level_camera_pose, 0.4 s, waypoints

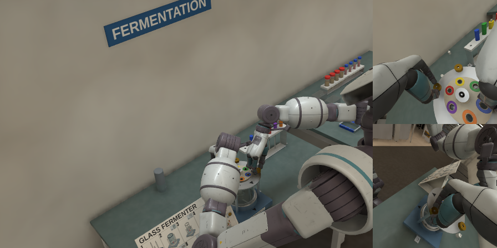R 182 1169 1341, -1 100 0, -68 -1 -74, 11, tips 21 36 153, 23 81 155, 9 54 92. L 16 1163 1356, -2 100 0, 45 1 -89, 6, tips 20 -41 152, 24 -79 154, 9 -55 82. Base. Camera 1378, -7 55 83, 99 12 0
R546792585499600500432499426011t500500500i500500500m500500500 L504791589498600500545501411006t500500500i500500500m500500500 B500500500

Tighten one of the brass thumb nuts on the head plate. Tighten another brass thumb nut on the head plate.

R546792585498600500401498487000t504538485i507464484m500500494 L504792589500600501477500403000t505475492i503522493m500499499
